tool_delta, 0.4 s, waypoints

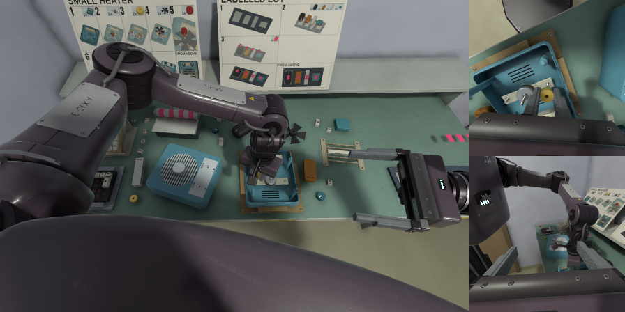R 222 341 140, -96 21 19, 19 -4 98, 110. L 76 622 287, -1 100 0, -89 -1 45, 23. Base. Camera 703, 0 86 50, 100 0 0

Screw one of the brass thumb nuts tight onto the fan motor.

R500500500500500500500 L501502500500500500493 B500500500
